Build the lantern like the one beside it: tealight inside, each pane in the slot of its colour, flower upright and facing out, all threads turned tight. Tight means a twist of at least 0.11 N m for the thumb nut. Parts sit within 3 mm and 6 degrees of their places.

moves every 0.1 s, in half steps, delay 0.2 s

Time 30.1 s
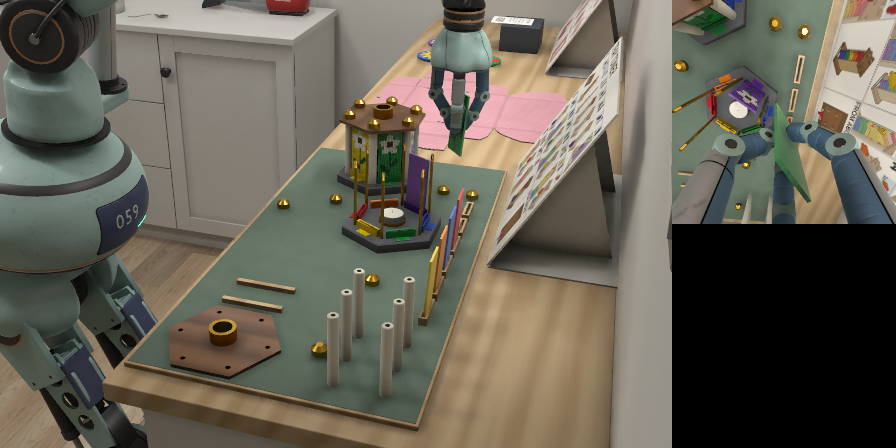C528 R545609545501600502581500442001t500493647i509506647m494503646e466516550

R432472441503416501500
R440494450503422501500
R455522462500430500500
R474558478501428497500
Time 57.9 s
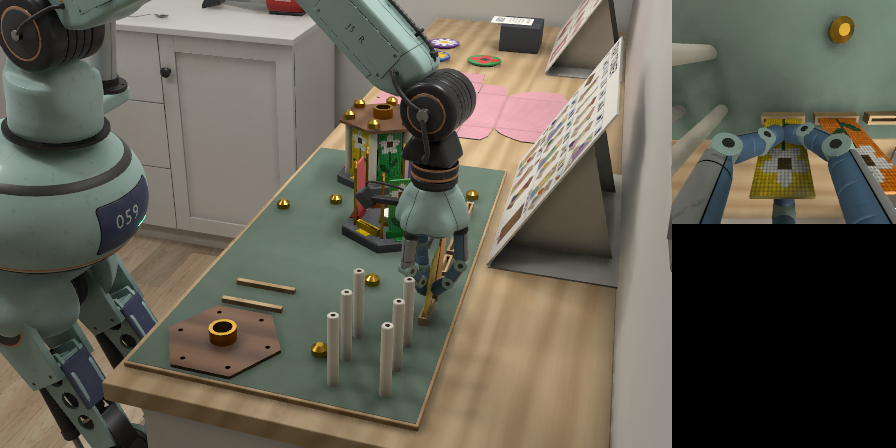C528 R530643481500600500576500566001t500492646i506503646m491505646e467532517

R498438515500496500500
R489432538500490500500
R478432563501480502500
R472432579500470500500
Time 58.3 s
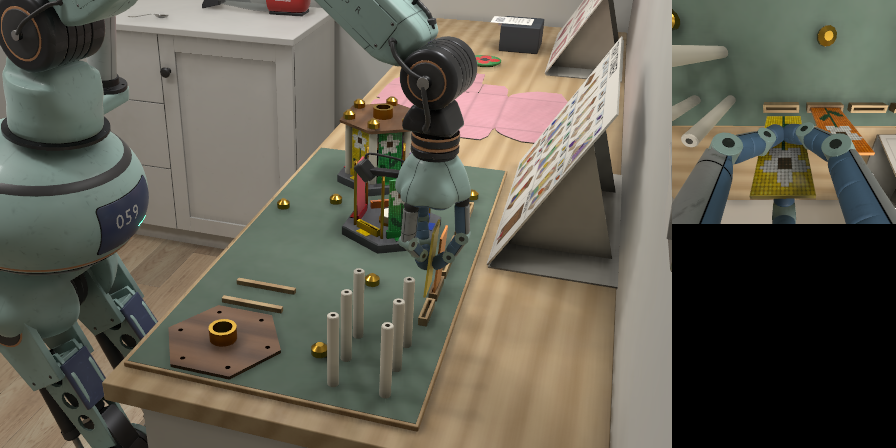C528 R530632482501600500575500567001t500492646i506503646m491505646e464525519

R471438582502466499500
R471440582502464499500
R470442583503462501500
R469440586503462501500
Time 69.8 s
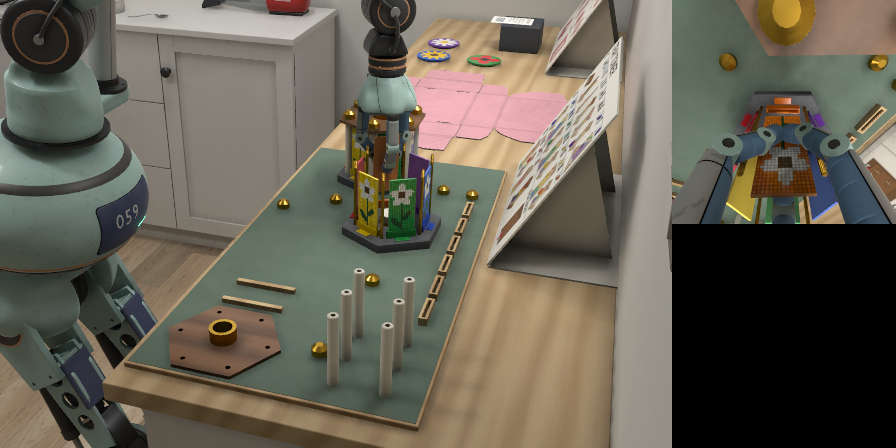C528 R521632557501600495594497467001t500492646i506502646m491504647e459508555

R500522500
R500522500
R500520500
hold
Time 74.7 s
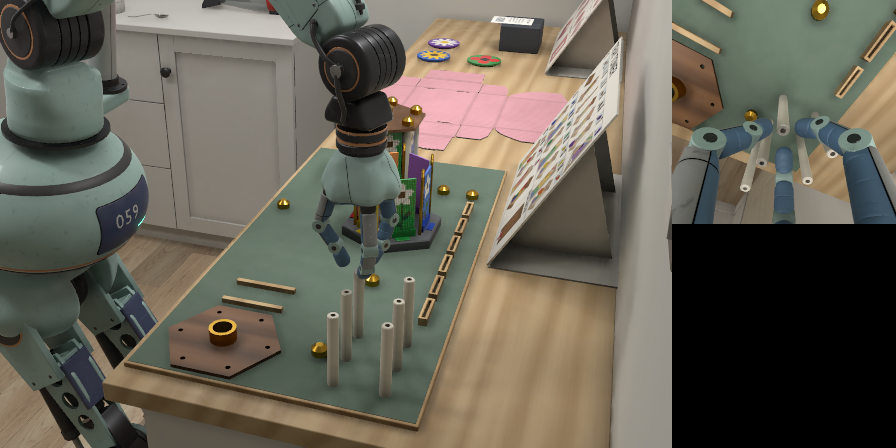C528 R507628469500600500594500466026t500479647i518510647m482511647e452514514

R500544500
R500522500
hold
hold
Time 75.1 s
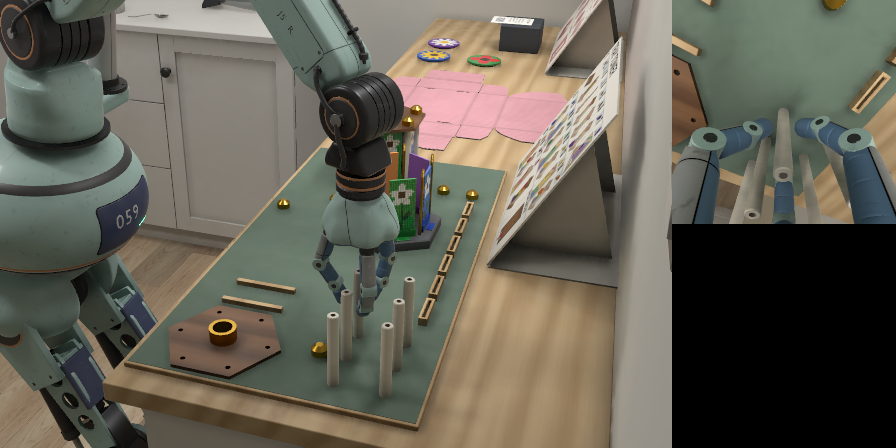C528 R507641469500600500594500466026t500479647i518510647m482511647e456521511

Rt500505500i496497500m505497500
hold
Rt500505500i495497500m505497500
Rt500505500i495498500m505497500
Rt500505500i495498500m505497500
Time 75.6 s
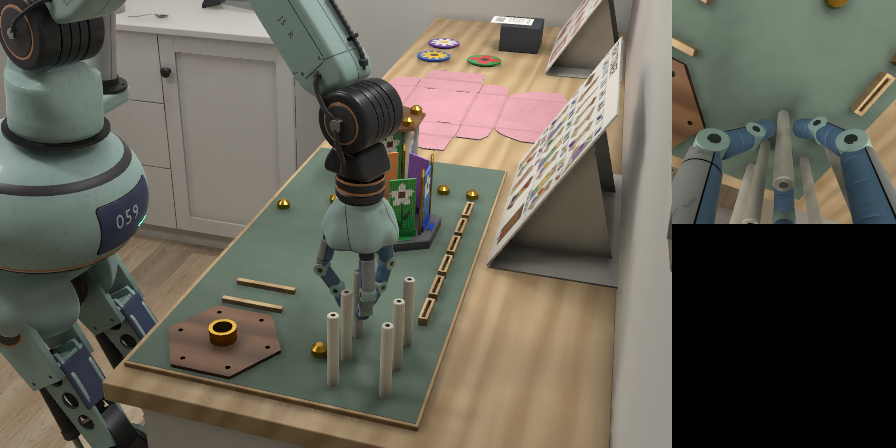C528 R507642469500600500594500466019t500483647i515508647m485509647e456521511

Rt500505500i495497500m505497500
Rt500502499i497498498m503498498
Rt500505497i493496496m507496495
Rt500508495i489494493m511493492
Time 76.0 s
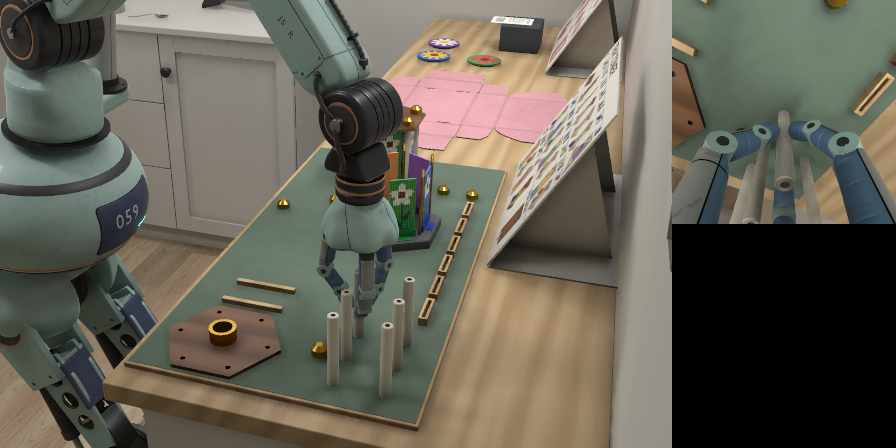C528 R507642469500600500594500466010t500487648i511507648m489507648e456521511

Rt500509495i489494493m512493493
hold
hold
R500478500
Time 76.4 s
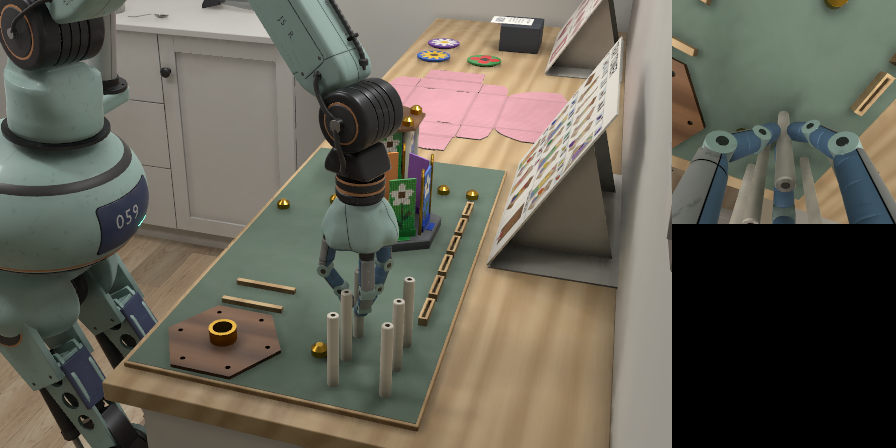C528 R507642469500600500594500466008t500488646i511506646m489506646e456521511

R501454502
R499442510
R500440526500502500500
R500444557501510502500
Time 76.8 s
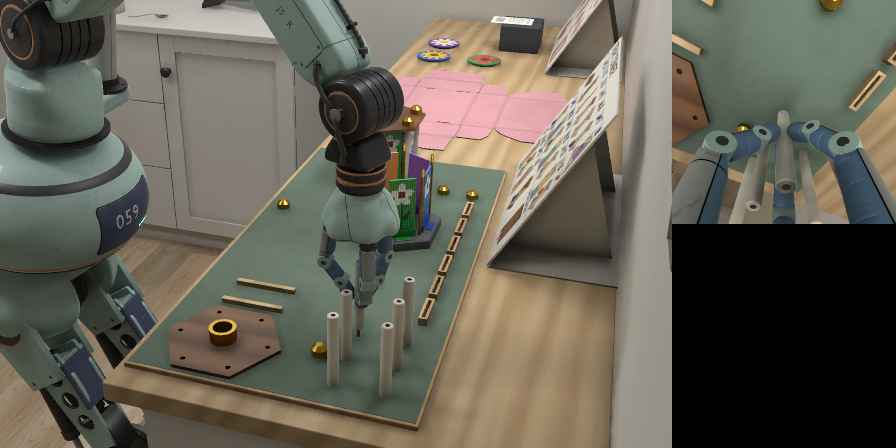C528 R507637469500600500594500466008t500488646i511506646m489506647e455519512

R503446583501518502500
R503450598500522500500
R501454603500524500500
R500460604500524500500
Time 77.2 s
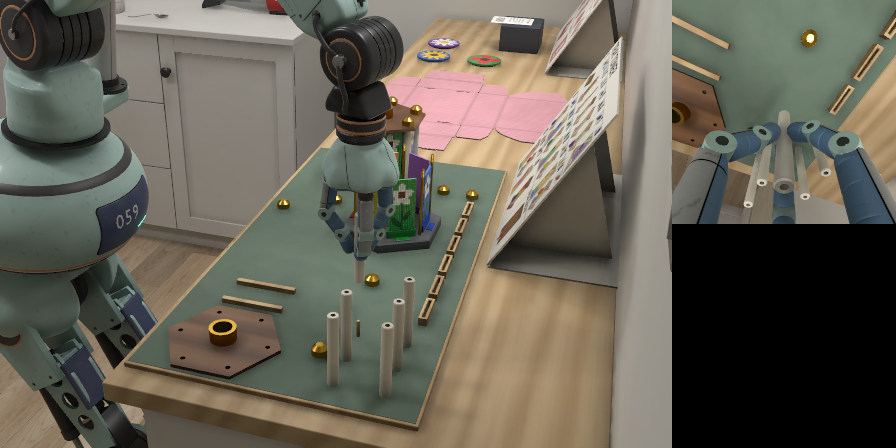C528 R507625480500600500592500460008t500488646i511506646m489506647e451509520

R501460603503524501500
R502460605503526501500
R503460607501526502500
R502462605500524500500
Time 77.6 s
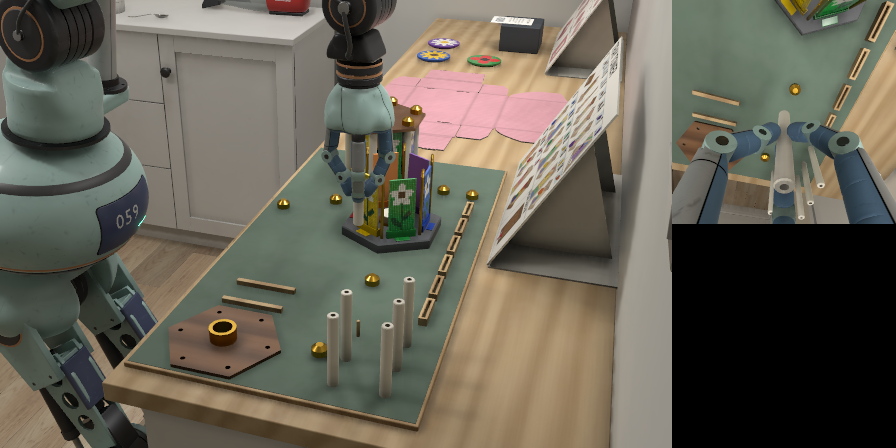C528 R507615502500600499583499444008t500488646i511506646m489506647e445500533

R501464603502524499500
R502470600503522501500
R501480592503516501500
R501500566503510501500
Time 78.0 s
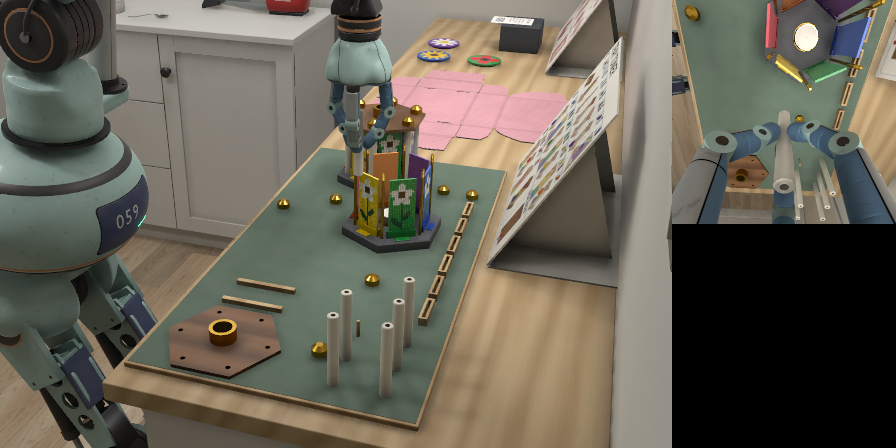C528 R508607525500600499571499430008t500488646i511506646m489506647e439494543

R502514537
R500514512
hold
R500500500
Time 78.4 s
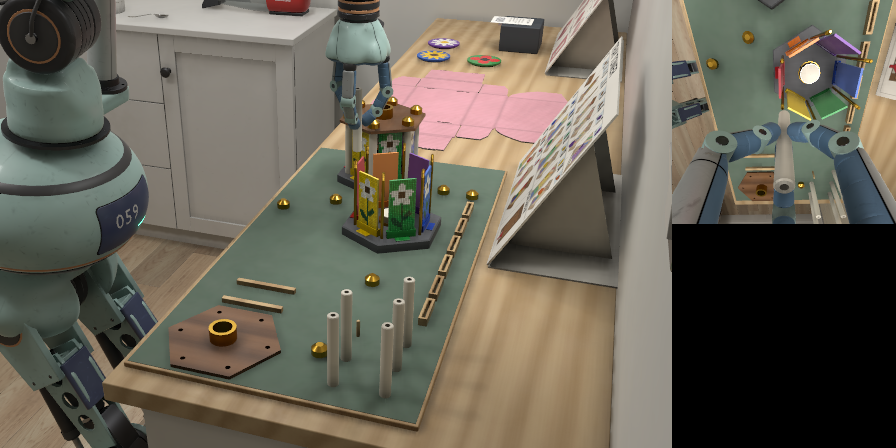C528 R508606540500600499565500424008t500488646i511506646m489506647e438493548

hold
R500502500
R499508498497500499500
R497516499
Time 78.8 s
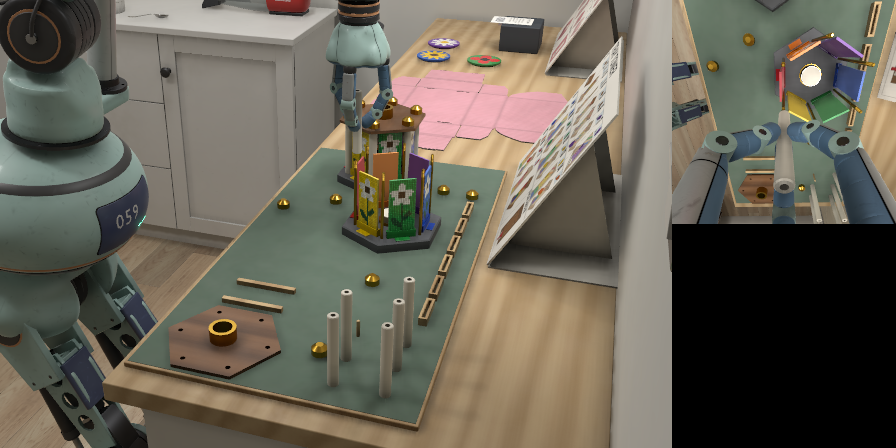C528 R508607540500600500565500424008t500488646i511506646m489506647e438493548

R498520501498498501500
R500518500
R500510500
hold
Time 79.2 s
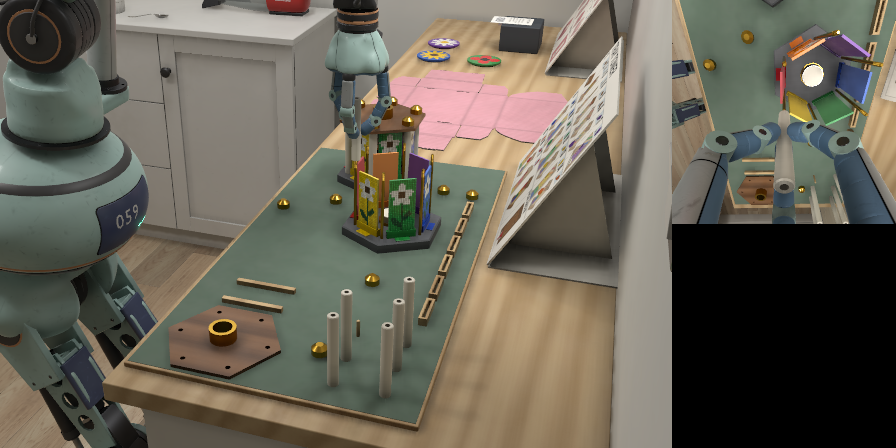C528 R508610540499600498565499424008t500488646i511506646m489506647e440493548

R500500500
hold
R500504500
R500518500
R500538500
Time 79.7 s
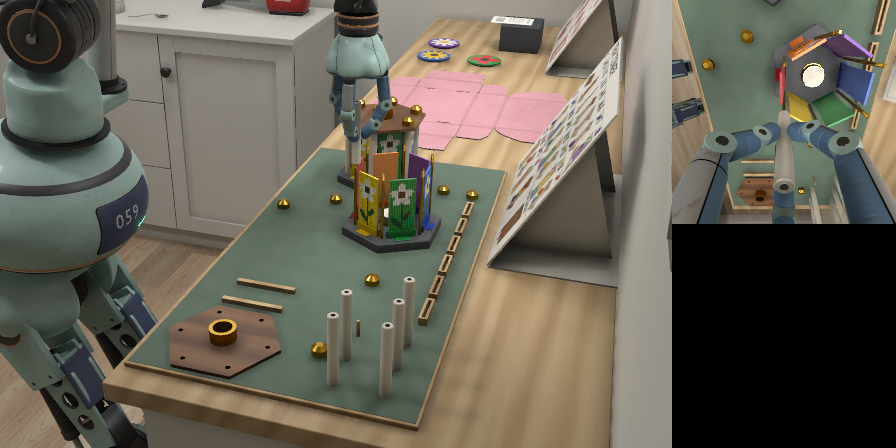C528 R508611540500600498566499424008t500488646i511506646m489506647e441494548

R500562500
R500578500
R500584500
R499578498
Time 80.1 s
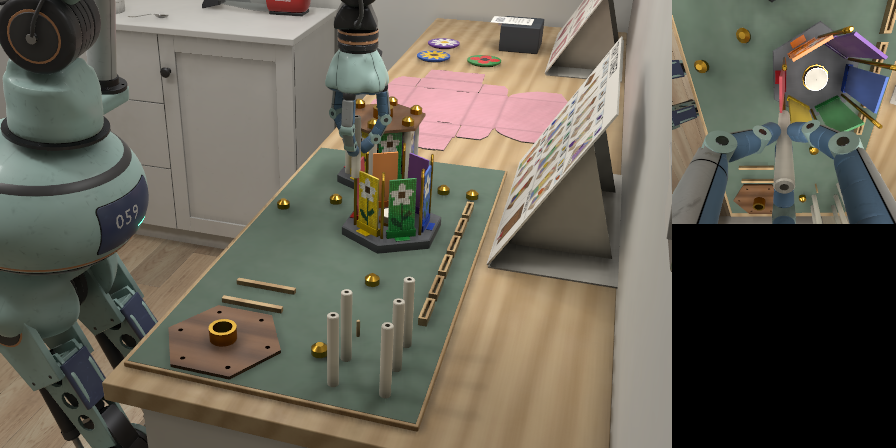C528 R508619540499600498566499424008t500488646i511506646m489506647e445497547

R499562498
R500542500t500506497i492496496m509496495
R500522500t500502499i497499499m503499499
Rt500499500i501500500m499500500
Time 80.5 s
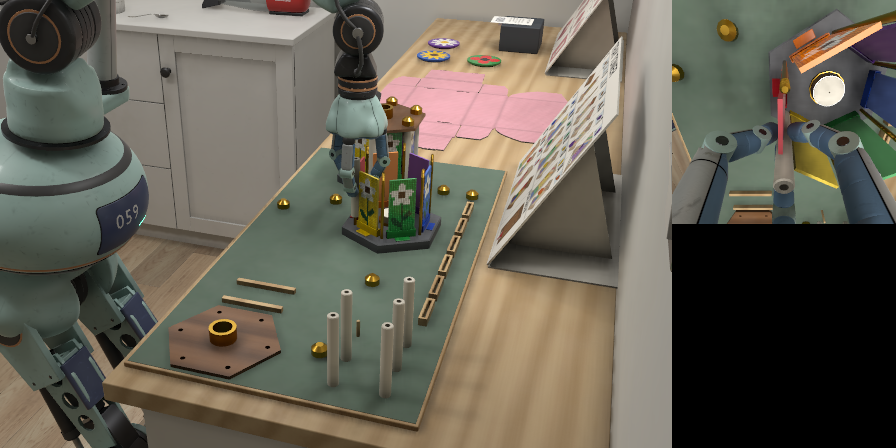C528 R508635540499600499566499424008t500488646i511506646m489506647e455504546

Rt500497500i503502500m497501500
Rt500496500i503502500m497502500
hold
Ri502501500m498501500
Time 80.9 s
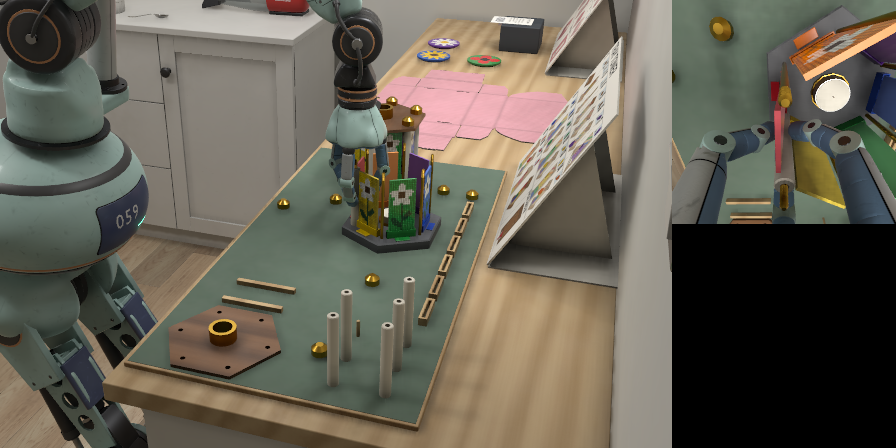C528 R508638540500600498566499424012t500486647i512507646m488507647e456506546

Rt500499500m498501500
hold
hold
hold
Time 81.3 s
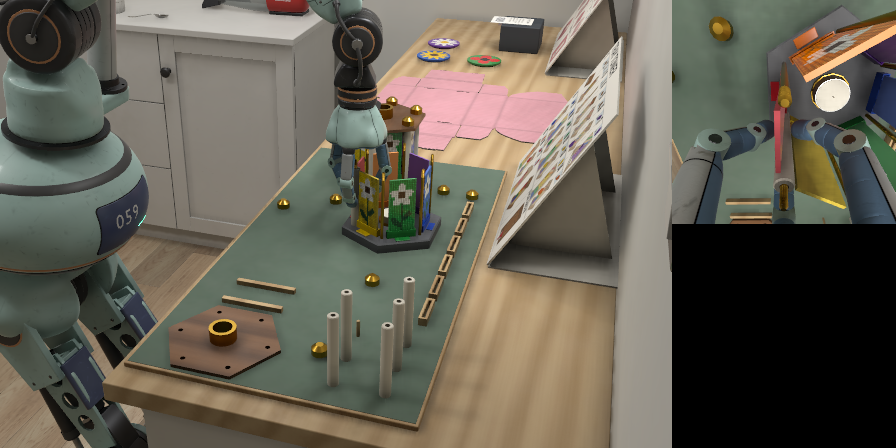C528 R508638540500600498566499424019t500483646i515508646m485509647e456506546

R500478500
R500454500
R498428501500496500500
R500406500500490500500t500497500i503502500m498501500
R501400497500486500500
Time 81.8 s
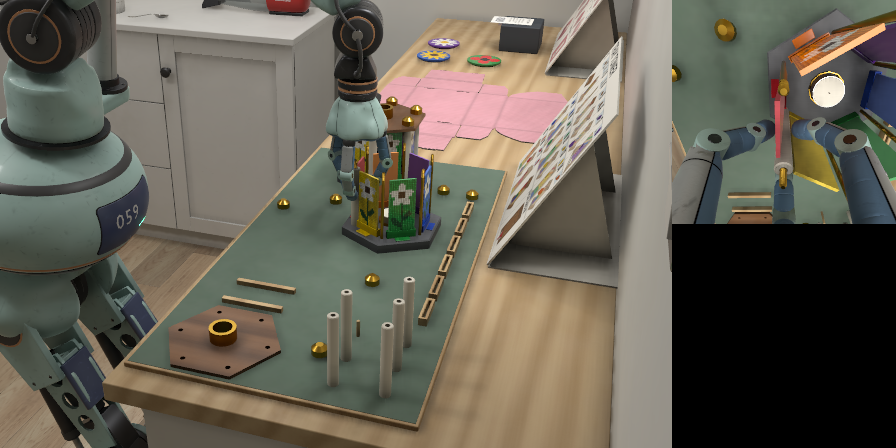C528 R508633540500600498566499424019t500482646i515508646m484509647e453503546

R501406490501486502500t500497500m498501500
R507432467501486502500
R514460439500486500500
R518490416500484500500
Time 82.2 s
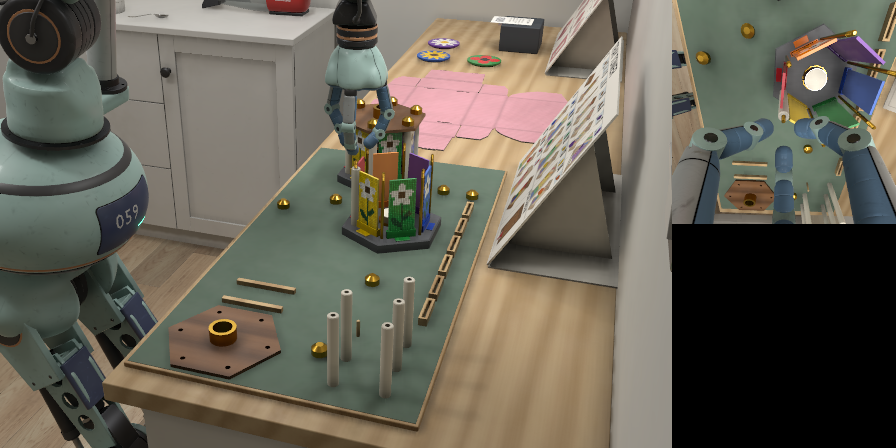C528 R508613539500600499572499431025t500480646i518510646m483510647e441494547

R520508400500482500500
R520518397500484500500
R521518395498484501500
R520516397498482501500
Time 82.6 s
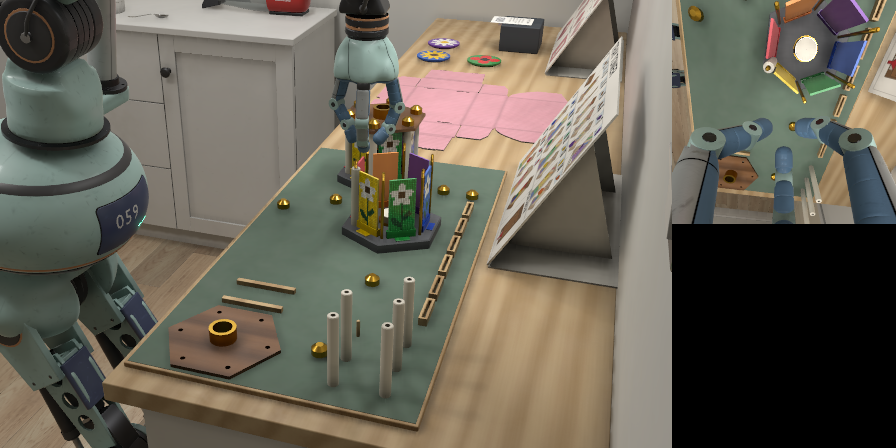C528 R511609523500600499580500440026t500479646i518510646m482510647e442496542

R520516397500482500500
R520516397499484498500
R519516396499484498500
R520518397499482498500
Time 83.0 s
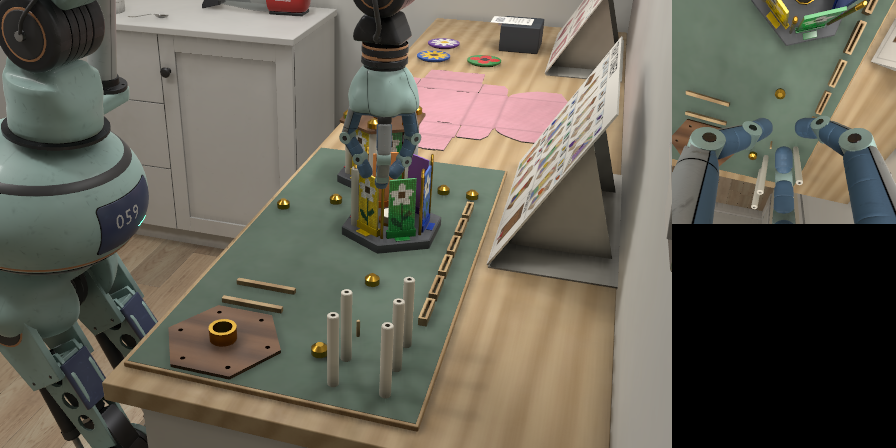C528 R516612500499600500587501451026t500479646i518510646m482510647e449503531

R520520397500482500500
R519526403498486501500
R517532414497490499500
R511534443
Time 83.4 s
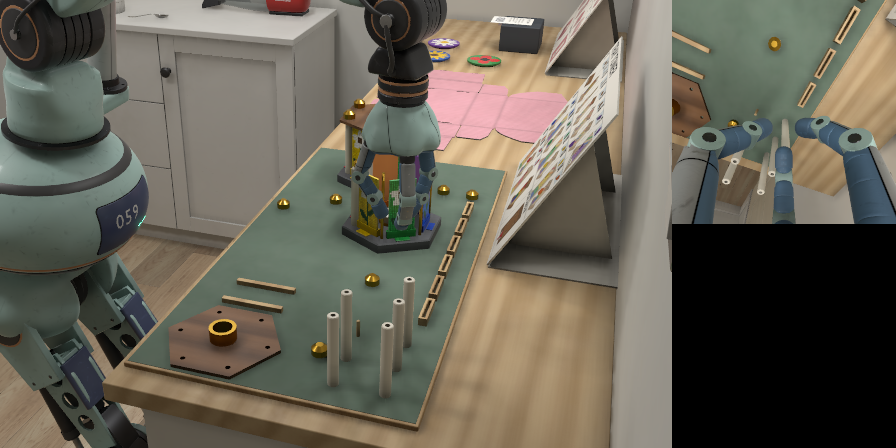C528 R520616477500600501593501462026t500479646i518510646m482510647e455514519

R505532471
R504518491
R501506497
hold
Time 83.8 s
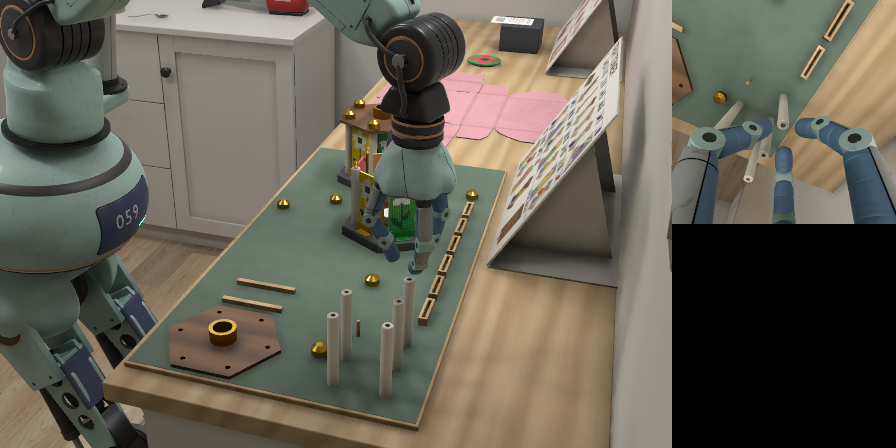C528 R522623464500600500594500467026t500479646i518510646m482510647e459524511

hold
R498518501
R498540501
R500562500
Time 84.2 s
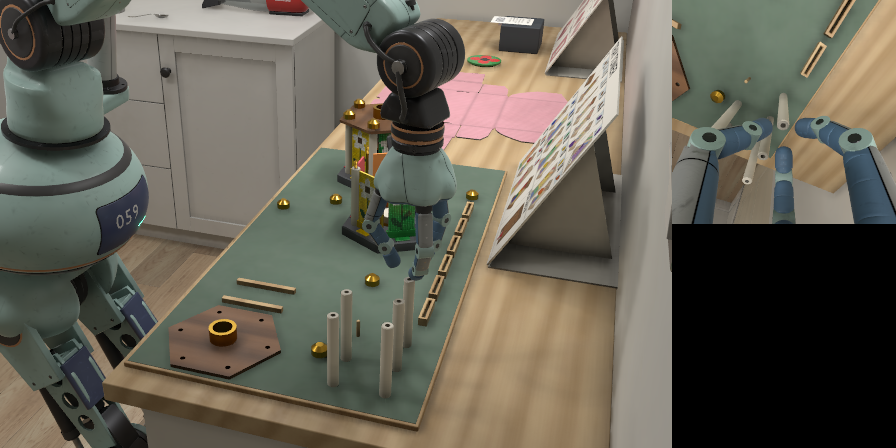C528 R522624463500600499594500467026t500479646i518510646m482510647e459525511

R500574500
R500564500
R500544500
R500522500
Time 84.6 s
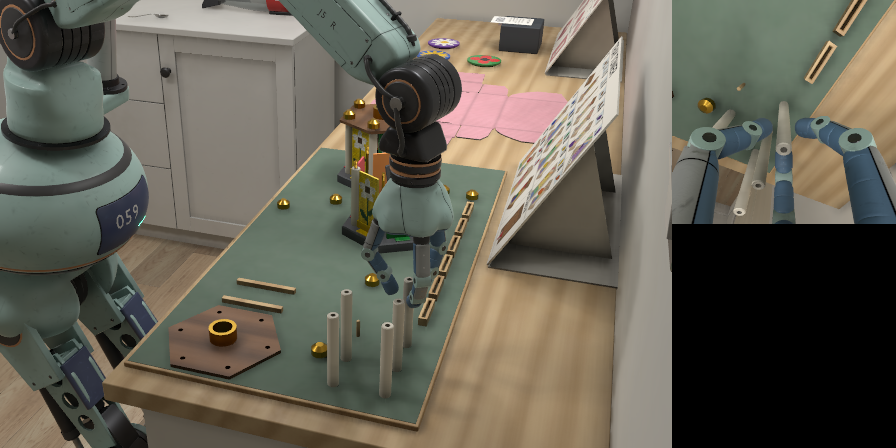C528 R522636464500600500594500467026t500479646i518510646m482510647e462530509

hold
hold
Rt500505500i496498500m505497500
hold
Rt500505500i496498500m505497500
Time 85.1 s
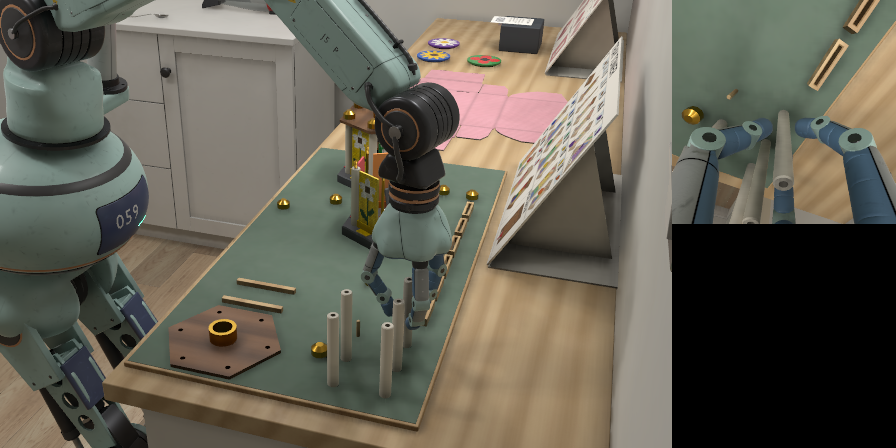C528 R522642463500600499594500467026t500479646i518510646m482510647e463533508

Rt500505500i496497500m505497499
Rt500505500i496497500m505497499
Rt500505500i496497500m505497500
Rt500501499i498499499m502499499
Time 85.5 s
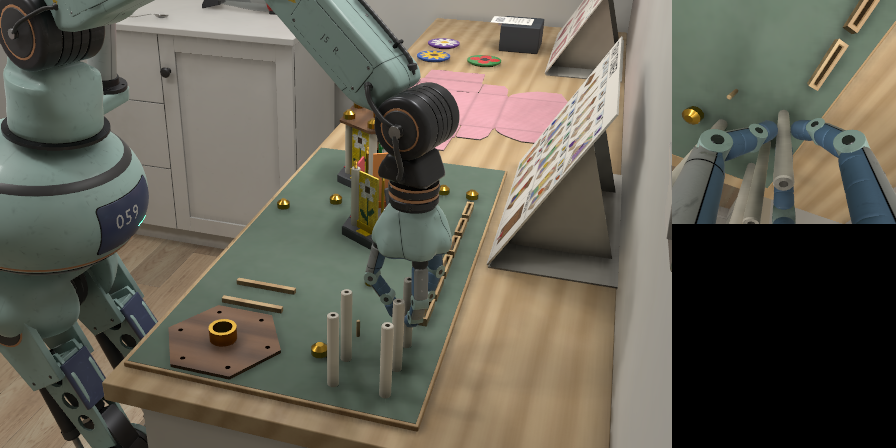C528 R522642463500600499594500467014t500485647i514508647m488507647e463533508

Rt500504497i494497496m506497496
R500502500t500507496i490495494m510495494
Rt500509496i489494494m511494494
hold
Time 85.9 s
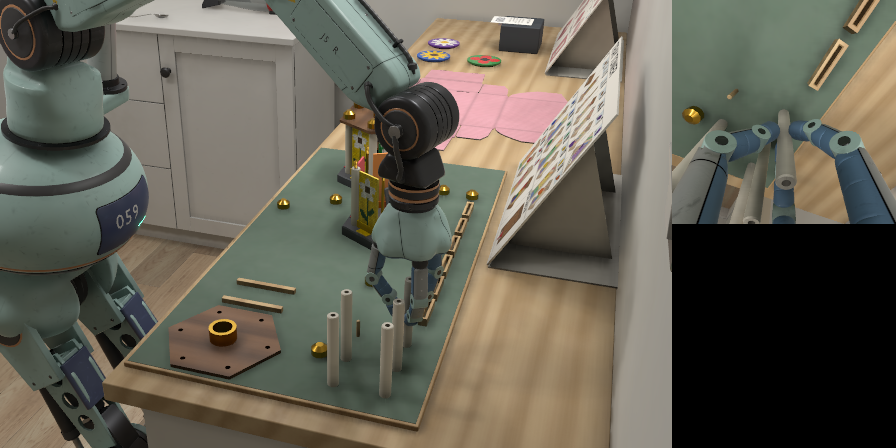C528 R522642463500600499594500467010t500487646i512507647m489506647e463533508

hold
R500478500
R499456503
R501444509
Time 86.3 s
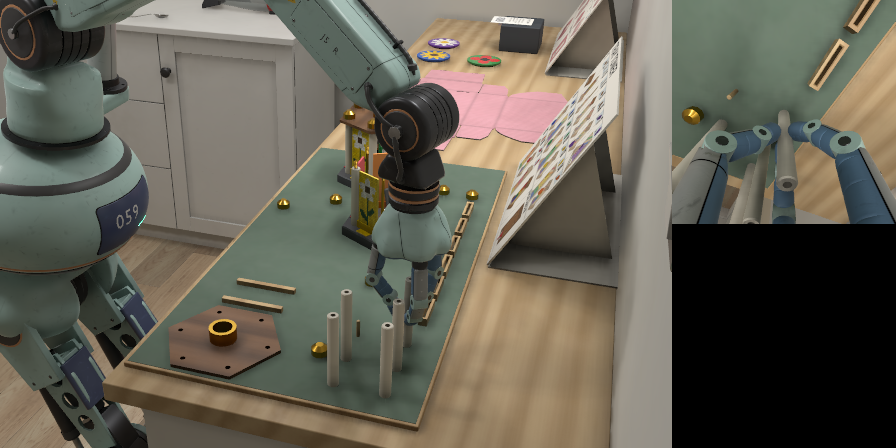C528 R522642464500600499594500467008t500488646i511507646m490506646e463532509

R502444522
R504448552500506500500
R505452582500512500500
R506458600501516502500
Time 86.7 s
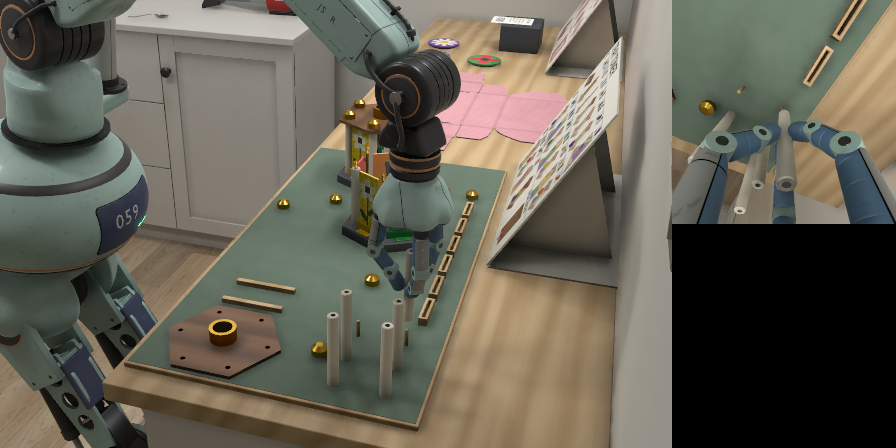C528 R522631466500600499594500467008t500488646i511507646m490506646e461526511

R507464604501518502500
R506470603500518500500
R506470603502518499500
R508470606503520501500
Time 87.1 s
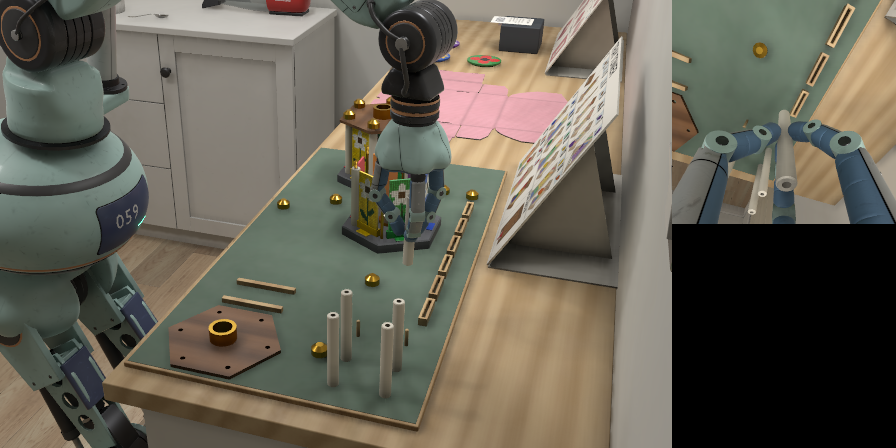C528 R524622486500600499590500456008t500488646i511507646m490506646e458515523

R507468609501520502500
R506470607501518502500
R507470604502518499500
R506470603502520499500
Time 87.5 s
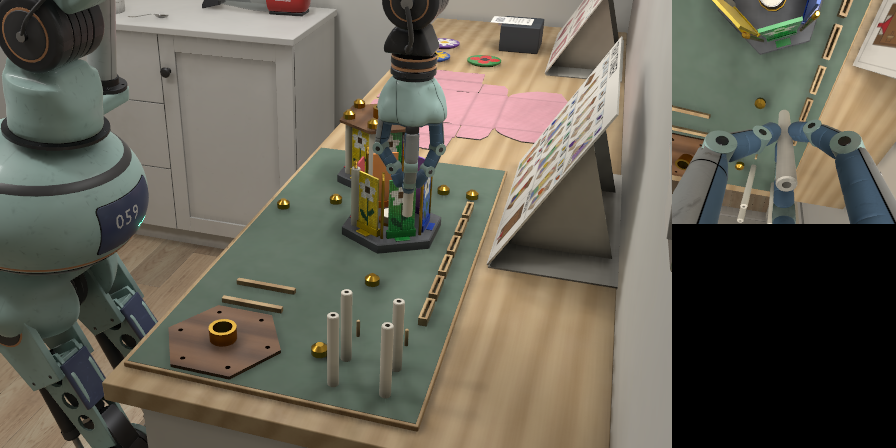C528 R525615509500600499583500444008t500488646i511507646m490506646e455507534

R506470603501520502500
R507472604501518502500
R508472606502518499500
R506480600502514499500
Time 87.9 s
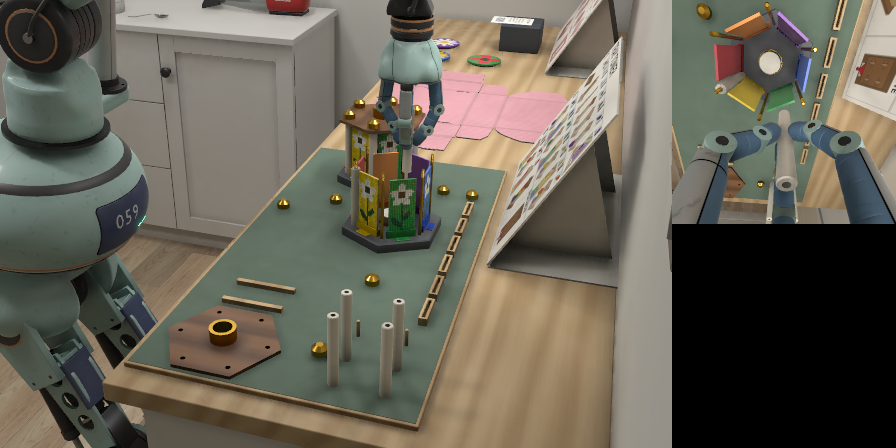C528 R527609531500600499574499432008t500488646i511507646m490506646e452503544

R504490589501510502500
R506506565501506502500
R504518536
R501516513
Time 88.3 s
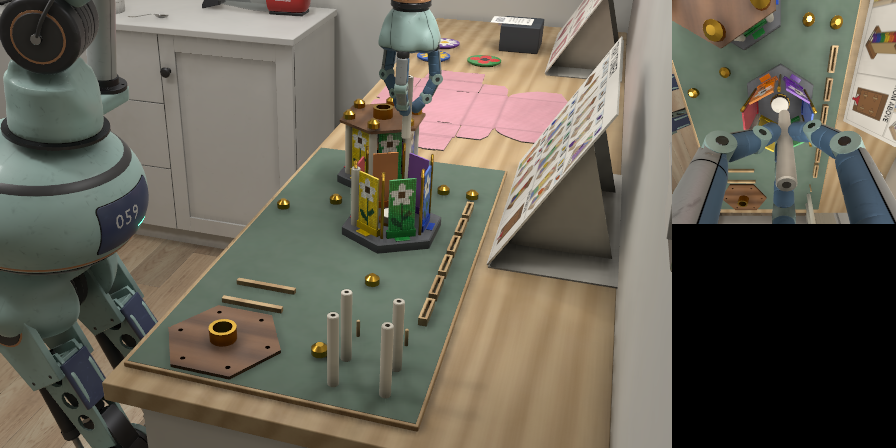C528 R528604553499600499566499425008t500488646i511507646m490506646e451501553

hold
hold
hold
R499506498501500497500
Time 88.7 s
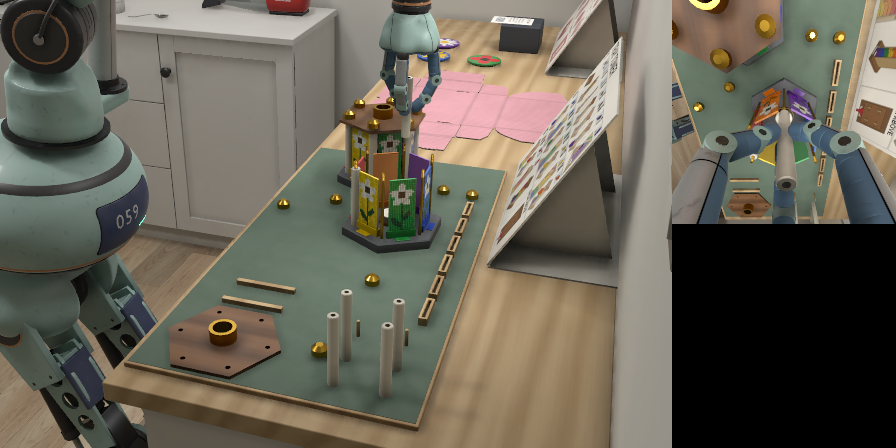C528 R529607558499600499565500424008t500488646i511507646m490506646e453502554

R497514495500502496500
R498518497
R499516498
R500510500t500507496m511495493
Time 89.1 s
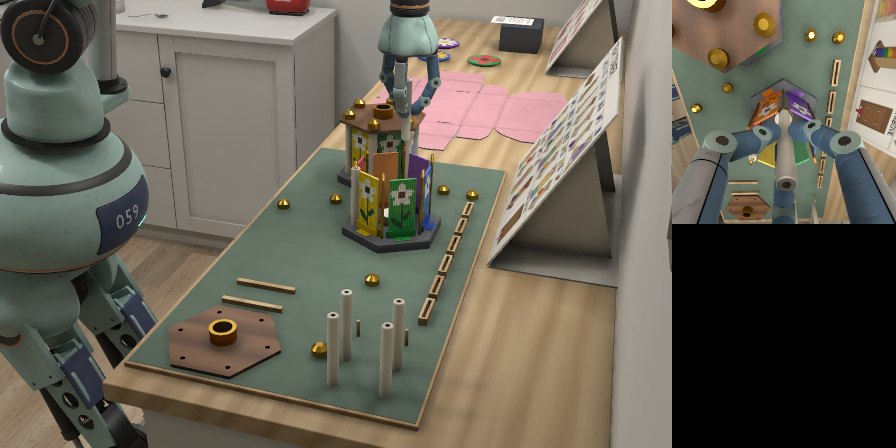C528 R528609557501600499565499424008t500488646i511507646m490506646e452502554

hold
hold
hold
R500518500
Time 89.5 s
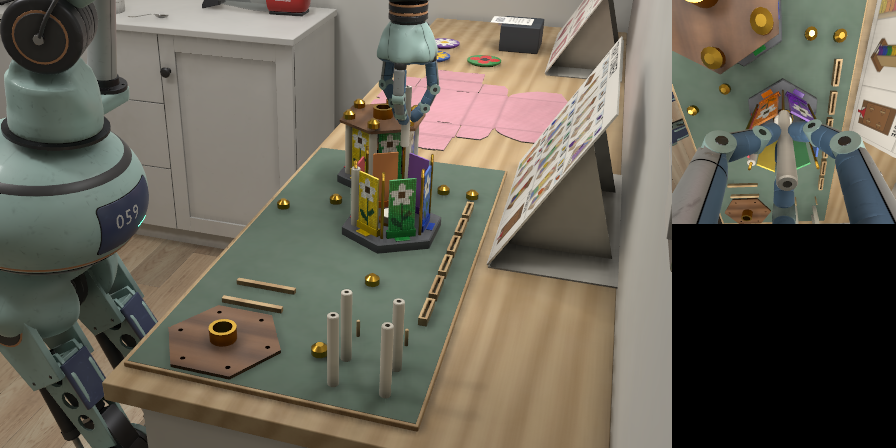C528 R528611557501600499565498424008t500488646i512507646m490506646e453502554

R500540500
R500564500
R500578500
R500584500
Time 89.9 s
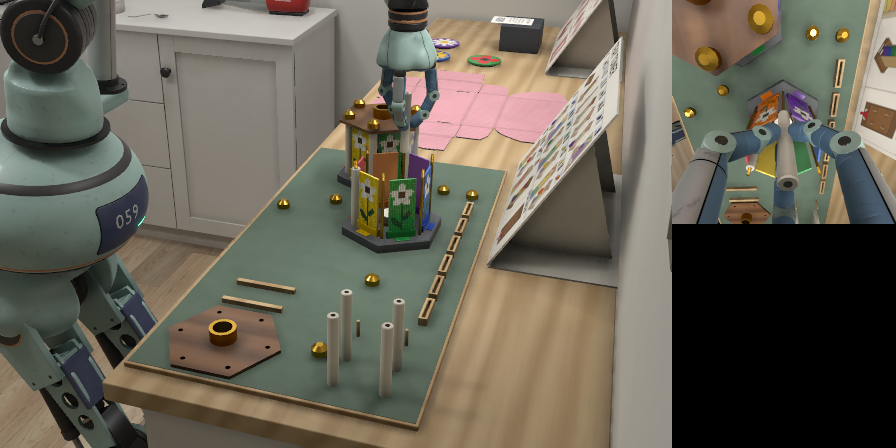C528 R528615557501600499565499424008t500488646i512507646m490506646e455504554

R500578500
R499560498
R499542498t500505498i492495496m508496496
R500520500t500502500i497498499m503499499
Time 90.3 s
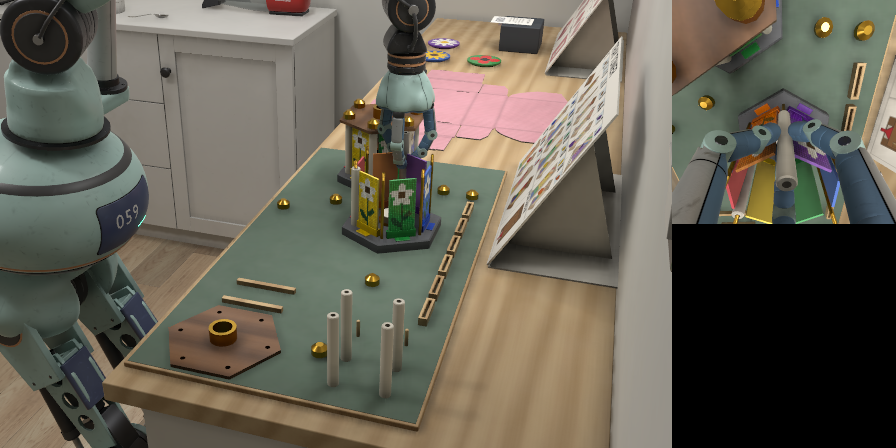C528 R528632557501600499565499424008t500488646i511507646m490506646e463511554

Rt500499500i501501500m499501500
R500500500t500497500i503502500m497502500
Rt500497499
hold
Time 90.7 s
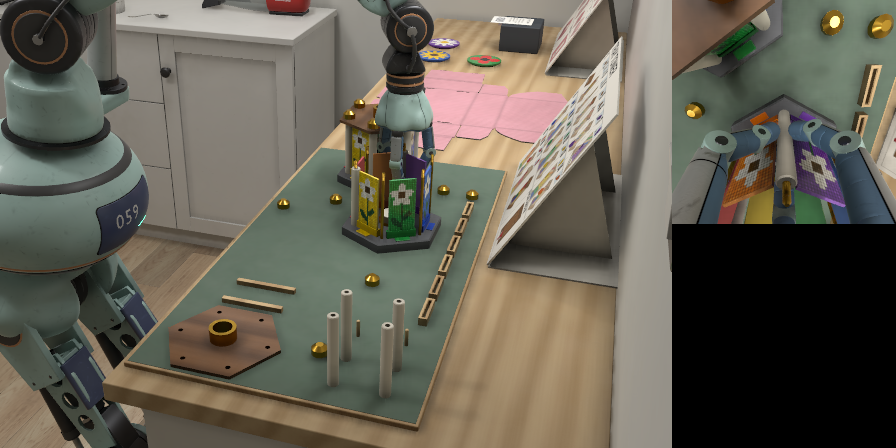C528 R528638557501600499565499424011t500487647i512507647m489506646e465514554

Rm498501500
Rt500498500i501501500m498501500
Rt500498501
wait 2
R500480500
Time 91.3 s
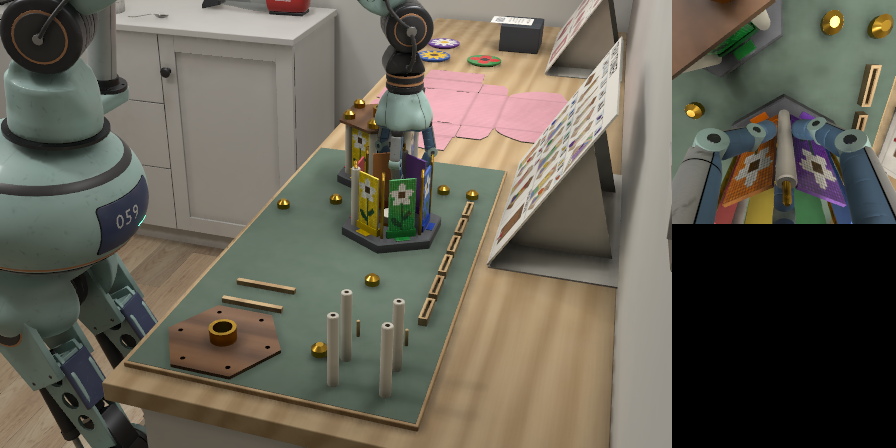C528 R528638557501600499565498424019t500482646i515509646m486509646e465514554

R500454500500498500500m499500501
R500426500500496500500
R500410500500494500500t500497500i503502500m497502500
R497404492498490501500
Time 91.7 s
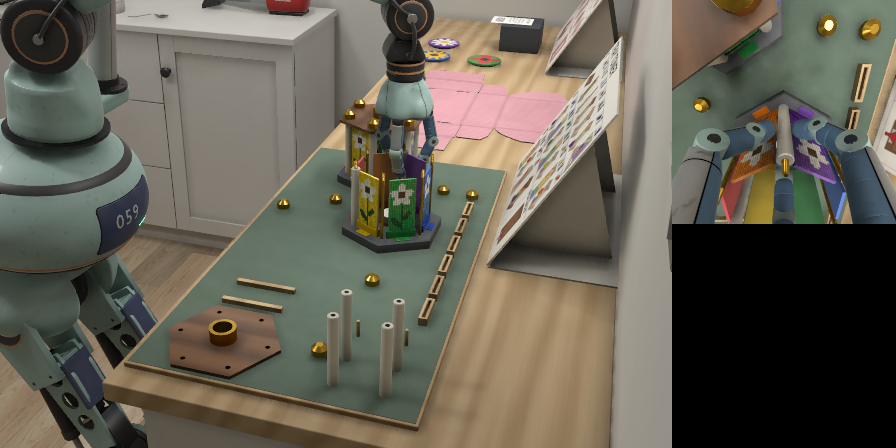C528 R528631557501600499565498424020t500482647i516509646m485509647e463512554

R494414480499488503500i502501500
R488446451501488502500
R484476425500488500500
R479496407500488500500
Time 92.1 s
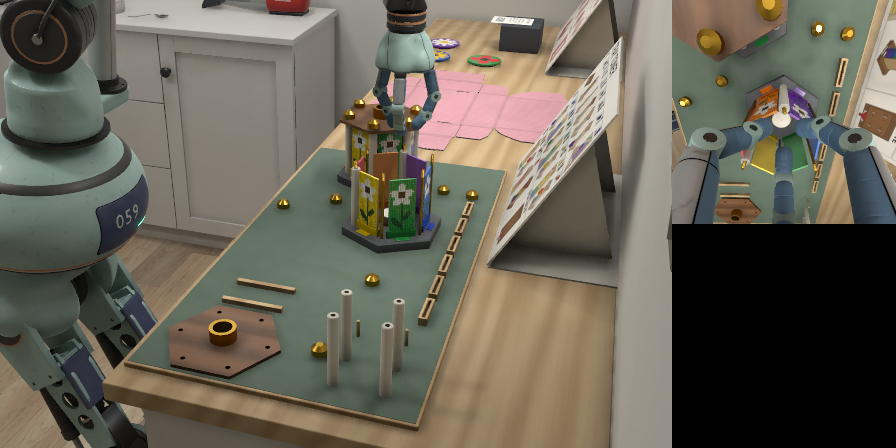C528 R527612554501600499571498430025t500479647i518510646m482510646e454503553

R475506400498486501500
R475508397498486501500
R475508400500486500500
R475510397500486500500
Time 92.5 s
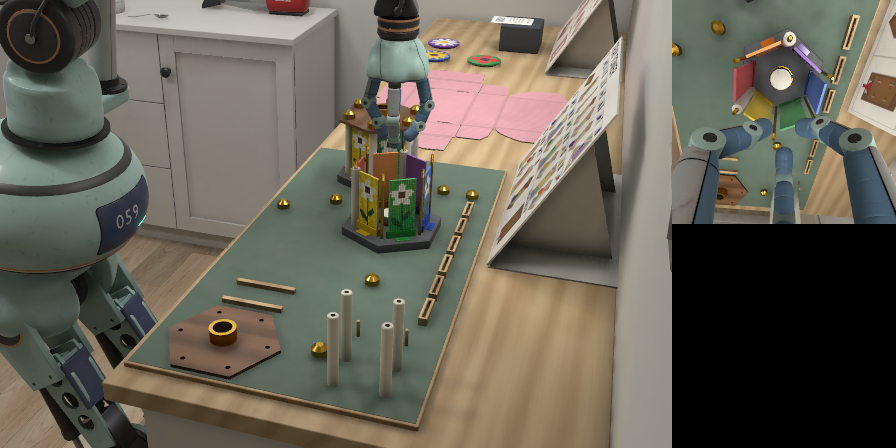C528 R522611534501600499578499437026t500479647i518510646m482511646e450500546

R475508397498486501500
R475508397498486501500
R474508398498486501500
R474510398498486501500
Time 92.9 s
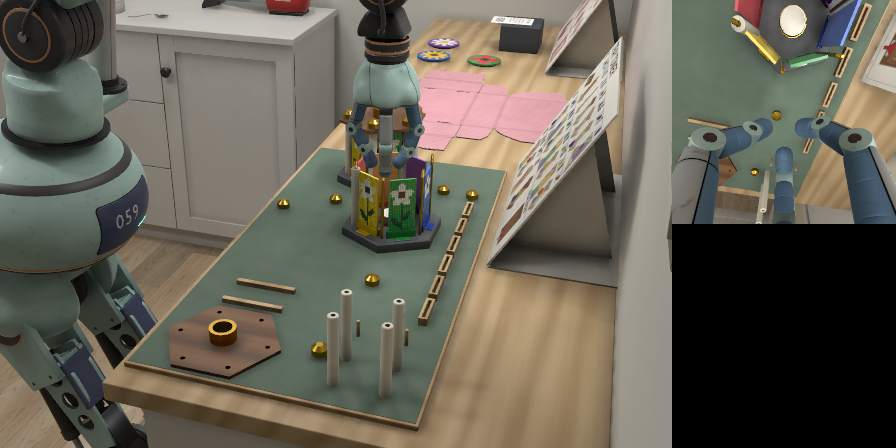C528 R517613512501600500584499446026t500479647i518510646m482511646e449501537

R475508397498484501500
R475508397498484501500
R475510400500486500500
R475510400500488500500
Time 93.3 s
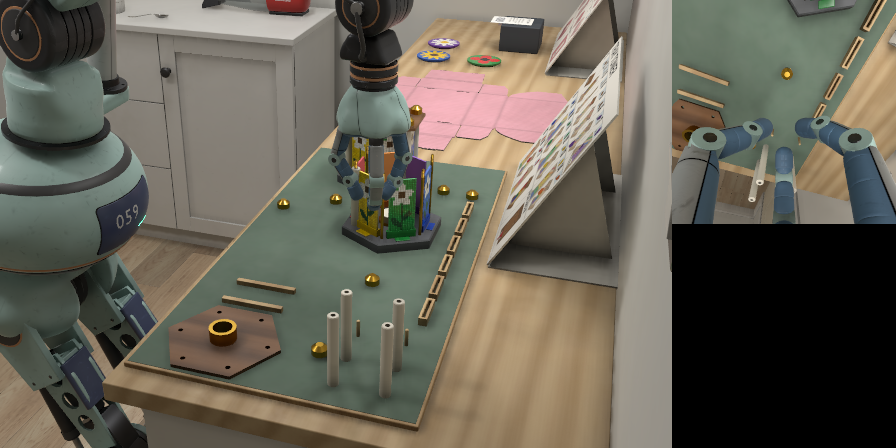C528 R511615489500600500590499456026t500479647i518510646m482511646e448504528

R476512399498488501500
R477518403498490501500
R479524414498492501500
R486530440
